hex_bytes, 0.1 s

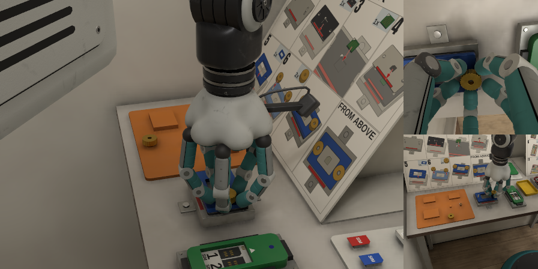R 28 383 517, 0 100 0, -72 0 -69, 27, tips 0 -21 147, 20 -6 147, 13 18 146, -13 17 147, -21 -7 146. Camera 427, -1 50 87, 100 1 0

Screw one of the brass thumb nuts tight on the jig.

8008008007FA800868E24800810801800800800800800800800800800800800800
